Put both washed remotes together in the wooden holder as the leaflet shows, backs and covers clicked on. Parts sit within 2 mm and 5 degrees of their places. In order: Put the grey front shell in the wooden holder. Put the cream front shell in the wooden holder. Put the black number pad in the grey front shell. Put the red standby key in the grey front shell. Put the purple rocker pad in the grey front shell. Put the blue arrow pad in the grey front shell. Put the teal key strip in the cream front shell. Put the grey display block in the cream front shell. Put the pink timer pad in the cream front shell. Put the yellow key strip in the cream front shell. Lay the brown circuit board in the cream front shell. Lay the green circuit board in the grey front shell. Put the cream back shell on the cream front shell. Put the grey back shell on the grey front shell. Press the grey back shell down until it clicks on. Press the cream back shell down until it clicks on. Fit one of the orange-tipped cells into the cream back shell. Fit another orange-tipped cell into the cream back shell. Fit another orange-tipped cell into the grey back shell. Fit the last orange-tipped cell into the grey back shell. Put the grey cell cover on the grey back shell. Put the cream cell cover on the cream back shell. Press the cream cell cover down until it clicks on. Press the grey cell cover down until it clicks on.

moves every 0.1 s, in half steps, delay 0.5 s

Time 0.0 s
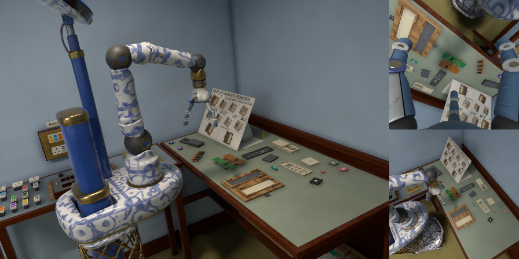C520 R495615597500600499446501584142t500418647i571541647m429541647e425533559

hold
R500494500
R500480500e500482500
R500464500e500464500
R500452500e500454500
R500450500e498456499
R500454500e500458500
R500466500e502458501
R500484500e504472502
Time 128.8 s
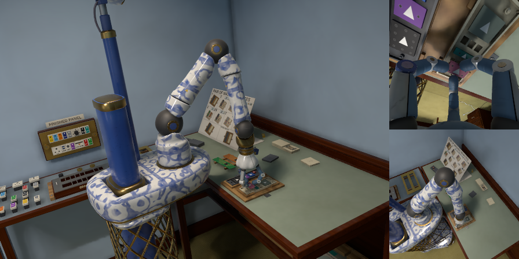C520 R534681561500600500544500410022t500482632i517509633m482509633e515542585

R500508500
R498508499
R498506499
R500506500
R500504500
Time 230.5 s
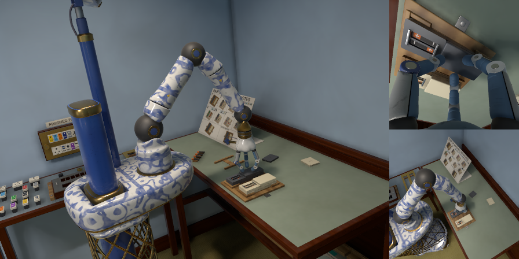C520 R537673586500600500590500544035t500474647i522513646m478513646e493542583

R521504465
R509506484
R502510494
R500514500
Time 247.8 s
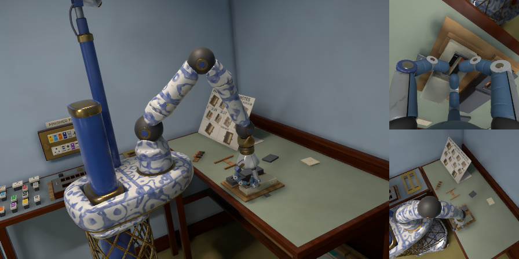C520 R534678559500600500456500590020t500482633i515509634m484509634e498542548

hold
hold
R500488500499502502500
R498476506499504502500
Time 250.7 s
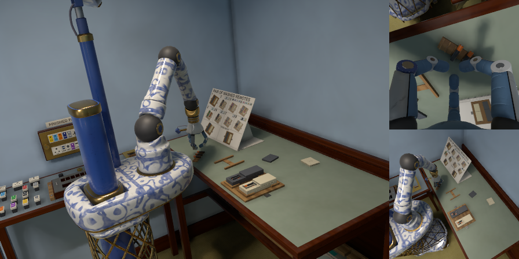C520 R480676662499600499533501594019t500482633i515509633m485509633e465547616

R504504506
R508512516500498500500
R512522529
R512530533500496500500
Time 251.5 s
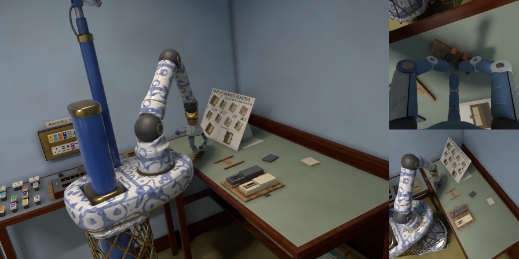C520 R480679665500600500534500594019t500482633i515509633m485509633e466551619

hold
hold
Rt500504501i496497500m504498500
hold
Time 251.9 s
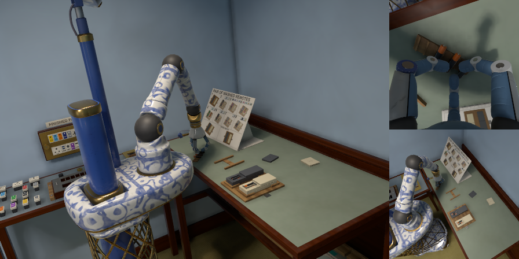C520 R482686669500600499532501595019t500482633i515509633m485509633e468557623

Rt500504501i496497500m504498500
Rt500499501i500500499m505497500
Rt500501499i498498498m502498498
Rt500503497i495496496m503497496
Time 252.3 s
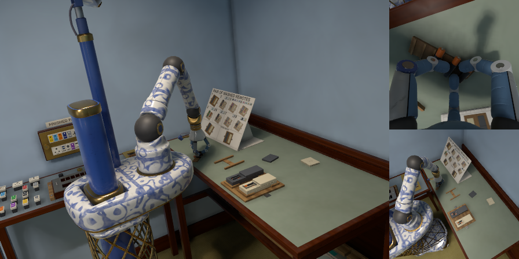C520 R482687669500600500532500595018t500483632i515509633m485509633e468557624

Rt500506496i493495495m505496494
hold
Rm504496497
Ri497496498
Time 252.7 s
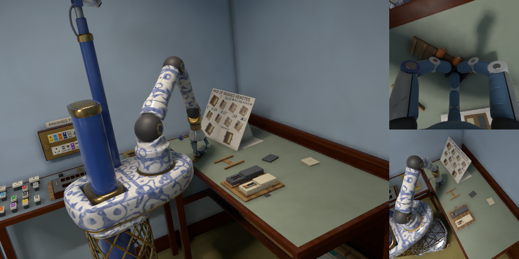C520 R482687669500600500532500595012t500485633i512507633m489507633e468557624

R500502500m502499500
Rt500502500i499499501m500501502
hold
hold
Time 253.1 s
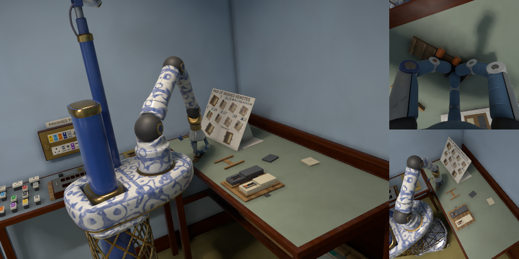C520 R482687669500600500532500595005t500486632i507506629m493504628e468557624

R501500498m501501501
R501498498t500501500
R500494500
R498488499t500502499i498499499m502500500
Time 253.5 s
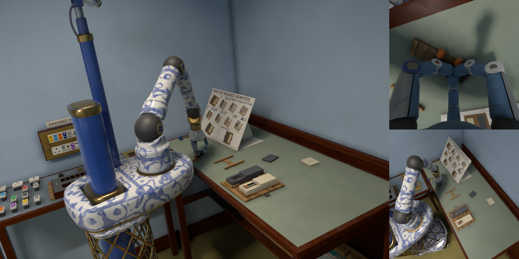C520 R482687669500600500532500595001t500490630i506504629m493503629e468557624

R498482499t500502499i497498498m503499499
R500480500t500500502i501501502m499502503
R501486498t500500501i500500501m500501502
Rt500499501i502501502m498502502
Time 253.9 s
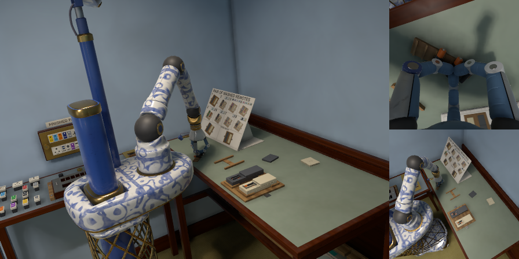C520 R482687669500600500532500595001t500490631i507504630m493503629e468557623

Rt500500501i501500501m499501501
Rt500499501i502501501m498501501
R500490500t500493500i506504500m493504500
R500478500i507504500m493504500
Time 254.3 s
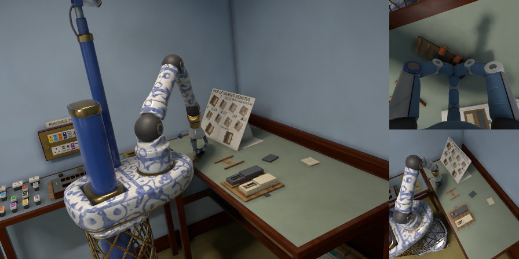C520 R482683669500600500532500595001t500490632i507504631m493504631e467554622

R499472502
R499470502t500497500
R499478502
hold
hold
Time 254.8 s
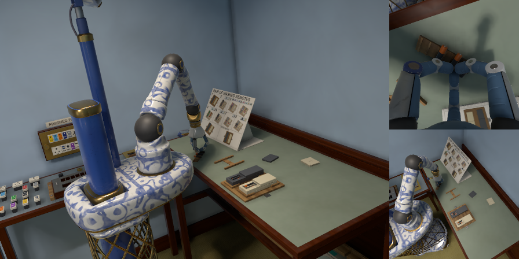C520 R482682669500600500532500595010t500486633i511507632m489506632e467553621

R502510501
R501524503
R503540503498502499500
R503548503
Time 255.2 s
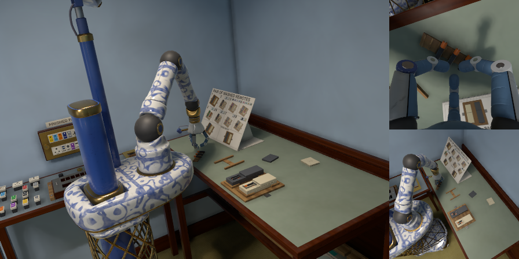C520 R482677669500600500532500595019t500482633i515509632m485509632e466550619

R501542503500500500500
R502528501
R500512500
R500504500
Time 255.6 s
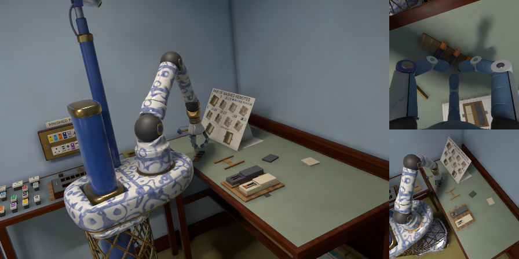C520 R482680670500600500532500595019t500482633i515509632m485509632e467554622

Rt500504501i496498500m504498500
hold
Rt500504501i496498500m504498500
Rt500499500i496497500m504497500
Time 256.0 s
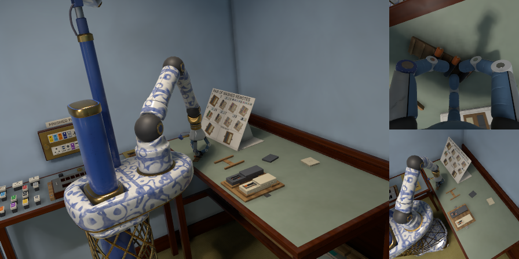C520 R482687670500600500533500594019t500483632i515509632m485509632e468558624

Rt500500499i499499499m501499499
Rt500503498i497497497m503497497
Ri497498497m503498497
Rt500505498i496497497m504497497
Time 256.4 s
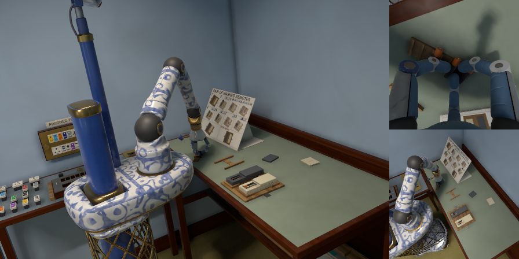C520 R482688670500600499533501594013t500486633i512508633m488508633e468558624

Rm504496497
Rt500505498i496496497m504496497
Rt500506497i496495496m504495496
R500502500
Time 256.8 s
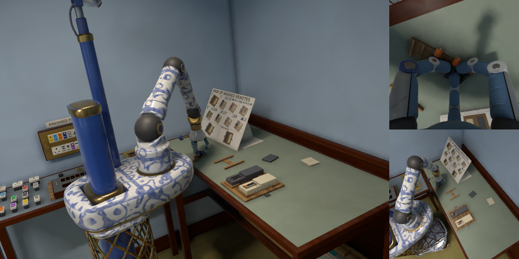C520 R482688670500600500533500594010t500485632i510507632m490507632e468558624

R500500500
R500498500
R500494500
R500486500
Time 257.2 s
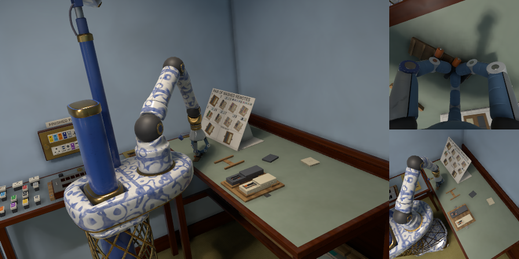C520 R482688670500600499533501594007t500486632i508507631m493507631e468558624

R500480500
R501478498
R500484500
R500492500
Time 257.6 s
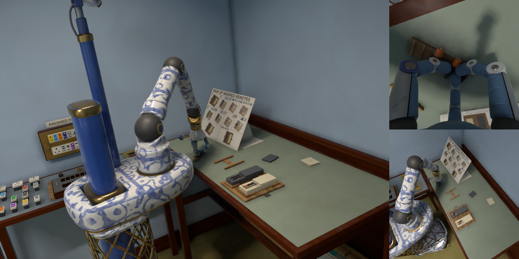C520 R482687670500600500533500594007t500486632i508507631m493507631e467558624

hold
hold
hold
R501488498500504500500
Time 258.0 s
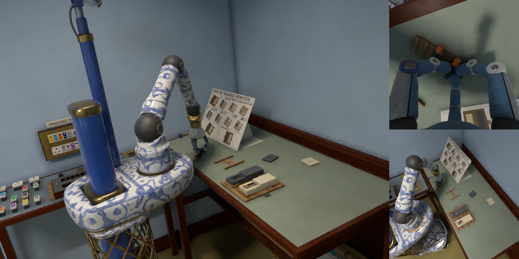C520 R482683670500600500533500595007t500486632i508507631m493507631e467555622

R502474494500508500500
R509454480503520499500
R516444461503532499500
R531452431504548500500
R545470404504560500500
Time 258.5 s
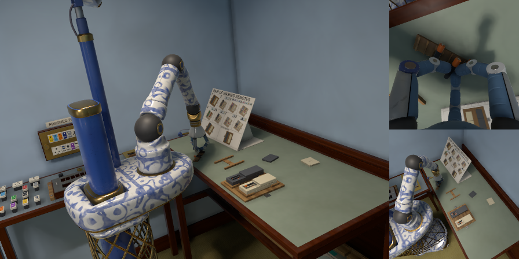C520 R482683670500600500533500594007t500486632i508507631m493507631e467554622

R552486387506564500500
R554496382506566500500
R557500379506566500500
R557500379506566500500
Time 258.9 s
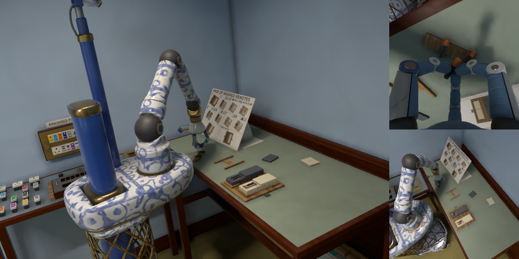C520 R485673664501600502549498587007t500486632i508507631m493507631e465545614

R556500378508568501500
R556500378507568503500
R556500378507566503500
R557500381509566504500
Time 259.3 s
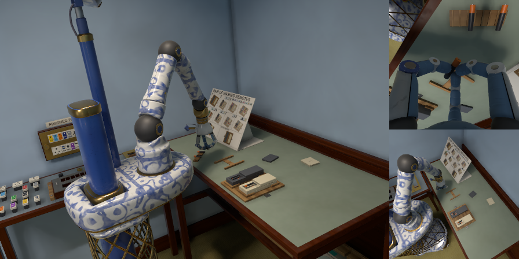C520 R496671641503600506584494555007t500486632i508507631m493507631e470537601

R556500378508566506500
R556500378508566506500
R555500380508566506500
R555500380510566506500
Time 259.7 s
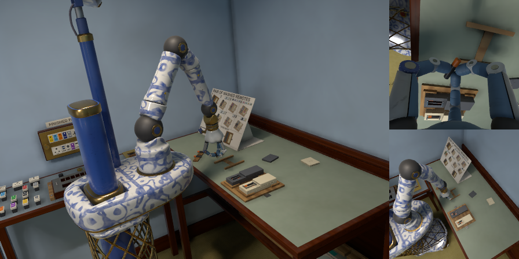C520 R508670615505599510600494508007t500486632i508507631m493507631e479533586

R556502382510564508500
R553508388510562508500
R542516409510556506500
R530524433508548506500
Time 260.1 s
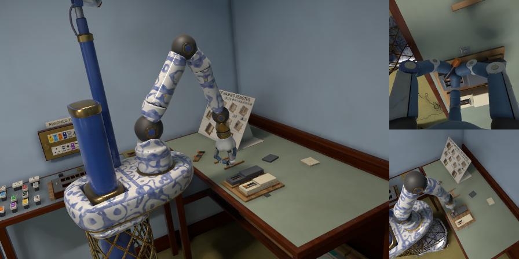C520 R520670590507599515592499460007t500486632i508507631m493507631e486533567

R520524457505534504500
R512520477503520503500
R504512491502510501500
hold
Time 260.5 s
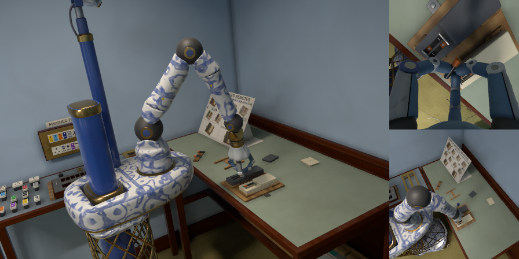C520 R531672565509598519564509424007t500486632i508507631m493507631e492536552

R500498500498500499500
hold
hold
R500502500
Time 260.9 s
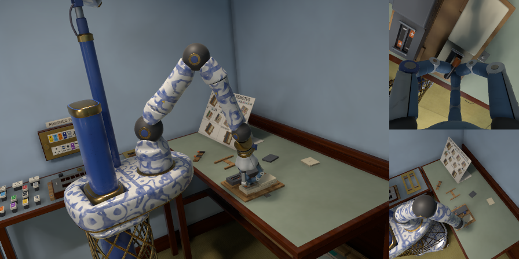C520 R535676557510597521545514412007t500486632i508507631m493507631e496540547

R502506501
R502508501
R500510500499500502500
R500510500
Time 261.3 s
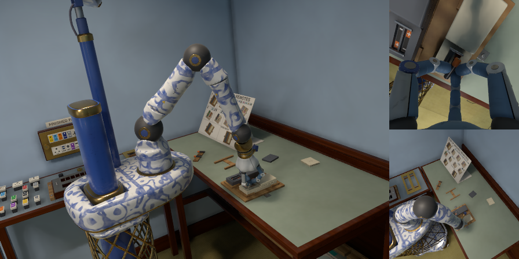C520 R535676557510597520545514412007t500486632i508507631m493507631e495540547

R500510500
R501510498
R501508498
R500504500
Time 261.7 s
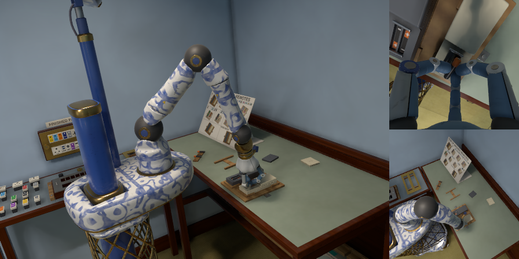C520 R535678557510597520545514412007t500486632i508507631m493507631e497541547

R497502501
R496502498
R496502498
hold
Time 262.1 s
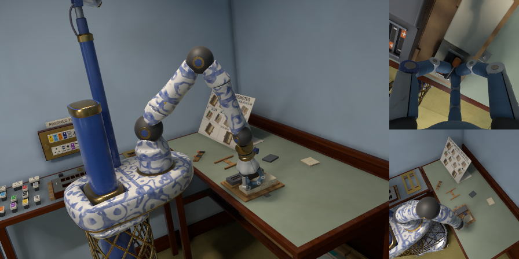C520 R535680557509598520545514412007t500486632i508507631m493507631e498543547

R498500499t500504498i498496498m501496498
Rt500501499i502498499m498498499
Rt500498500i506501501m493501501
Rt500497501i507501502m492501502
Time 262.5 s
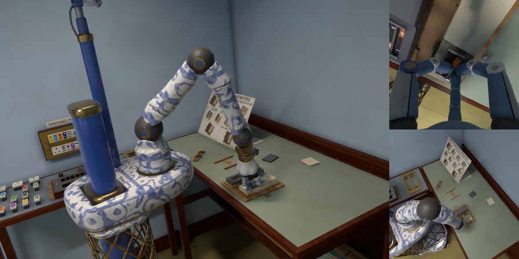C520 R535681557509598520545514412007t500486632i508507631m493507631e498543546

Rt500497501i507502502m493501502
Ri504501501m494501502
Ri501501500m495502502
Rm495502502
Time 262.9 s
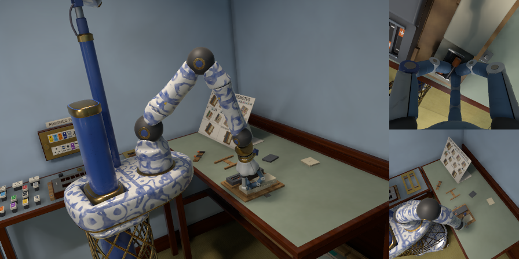C520 R535681557509598520545514412008t500486632i508507631m492507631e498543546

hold
hold
R500494500497500501500
R499488502m496502503
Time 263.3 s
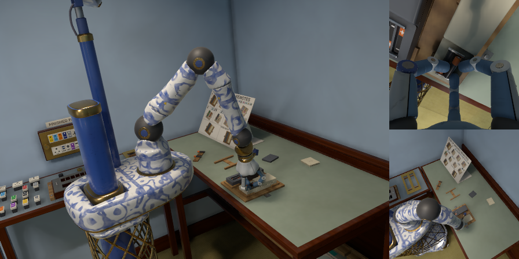C520 R535681557509598520545514412018t500483632i515509633m486508632e498543546

R498486504495500502500m499501501
R498488504492500503500m502499500
R498490510484500506500m503499499
R498494514478500510500t500501500
R498498514478500510500
R500502511481500509500
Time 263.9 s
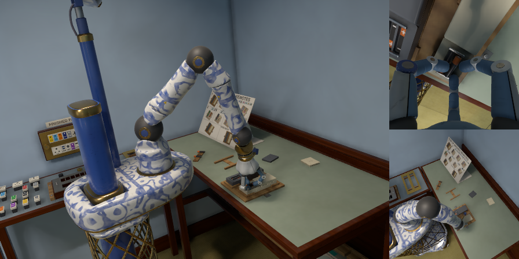C520 R534679557509598518545513411021t500482633i515509633m482510634e497541550

R500508504
R499512502495500502500
R500512500
R500512500
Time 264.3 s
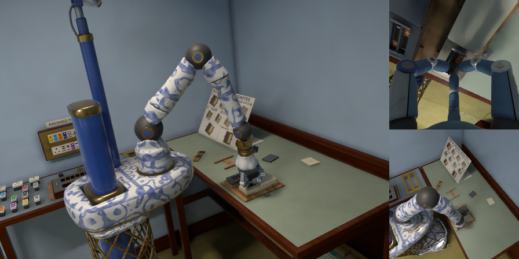C520 R534678559503600507544505411019t500483633i515509633m485509633e497541566

R500512500
R500514500
R500514500i501500502
R500512500
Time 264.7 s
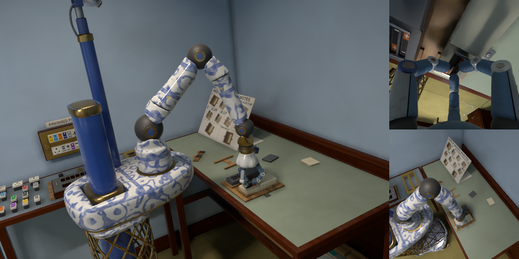C520 R534679559500600500544500410018t500483633i515509632m485509633e498543572

Rm498501502
R499508502i502501503m498501503
R499500502i502501504m498502503
R497488501m498502504
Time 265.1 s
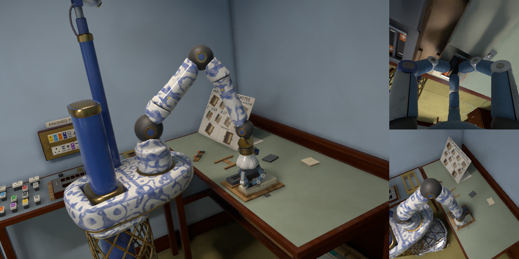C520 R534681559500600499544500410017t500483633i514508631m486508631e499544572

R499478502
R500474500i501500501m500500501
R500478500i500500499m501499499
R500486500i499500498m501499498
R500494500
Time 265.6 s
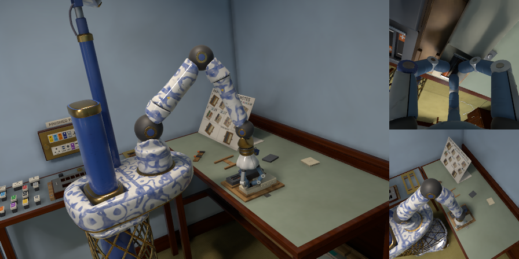C520 R534680559500600499544500410018t500483633i514509632m485509632e498543572

R500498500
hold
hold
R499486502500496500500
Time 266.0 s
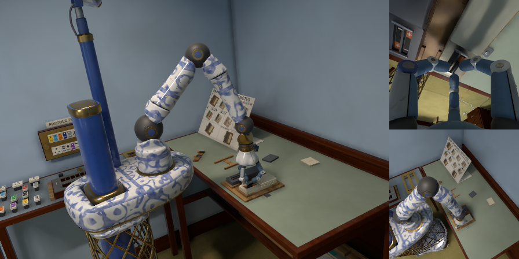C520 R534675559500600500544500410019t500483633i516509634m484509634e495541573

R496474505500492500500t500499500i501500500
R488474519500478500500
R480480537500464500500
R466488566500450500500
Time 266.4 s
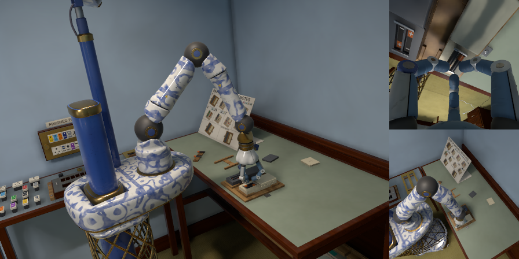C520 R534675559500600500544500410018t500483633i515509633m485509633e495541573

R451494592500440500500
R441498610500432500500
R437500619500426500500
R436500623499424502500
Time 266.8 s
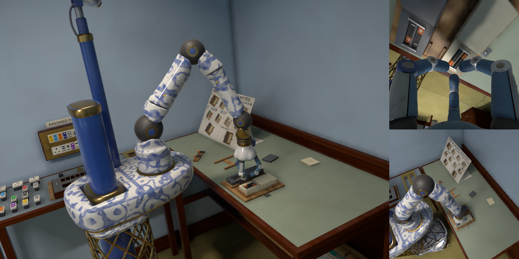C520 R532670563500600500558500418019t500482633i515509633m485509633e490537574

R435500624501424503500
R435500624502424501500
R436500623502424501500
R435500624502424501500
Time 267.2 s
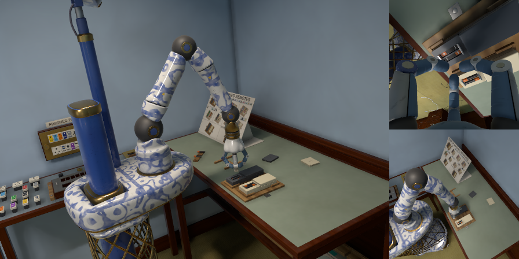C520 R520669585501600499589499455019t500482633i516509633m485509633e482534582

R435500624502424501500
R435498624502424501500
R436500623500424500500
R438504622500424500500
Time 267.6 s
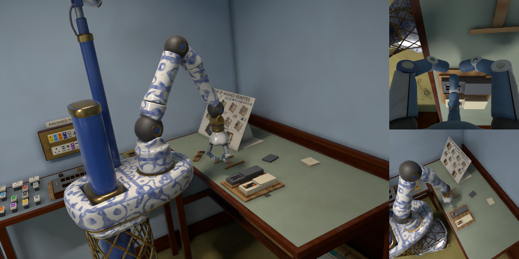C520 R506669612501600499600499509019t500482633i516509633m485509633e474534592

R441508616502426501500
R449520596502436501500
R462532571502446501500
R477532545502462501500
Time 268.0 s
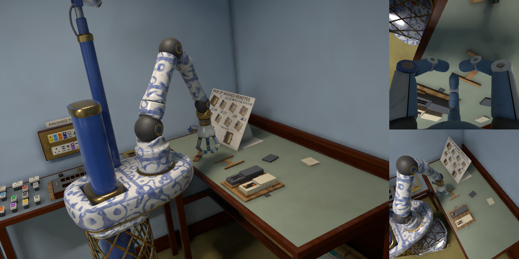C520 R492669638501600499579500561019t500482633i516509633m485509633e468537603

R488524523502478501500
R496514509500490500500
hold
hold
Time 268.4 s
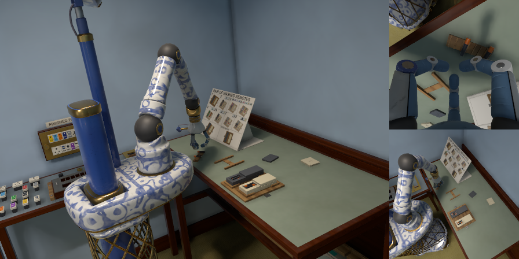C520 R481674659501600500542500591019t500482633i516509633m485509633e466544613

hold
hold
hold
R500510500502502501500
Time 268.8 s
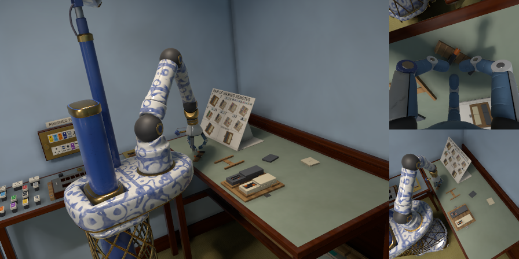C520 R480677662500600499532500595019t500482633i516509633m485509633e467548616

R500522500
R499536502500502500500
R501542503500502500500
R501538503
R500526500
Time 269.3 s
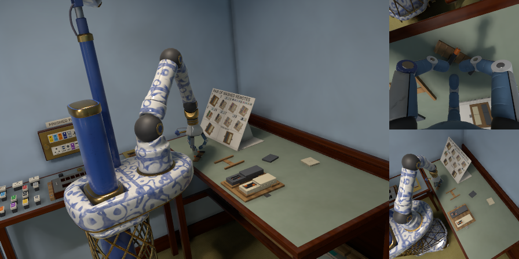C520 R480677662500600500532500595019t500482633i516509633m485509633e467548616

R498512499
hold
R500500500
Rt500503500i497499500m502499500
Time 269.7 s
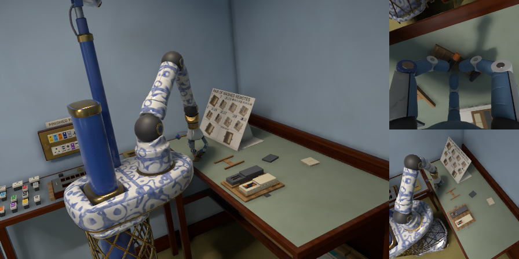C520 R480685663500600500534500594019t500482633i516509633m485509633e468553621

Rt500505500i495498500m504498500
Rt500505500m504498500
Rt500505500i496497500m504497500
Rt500500499i499499499m501499499
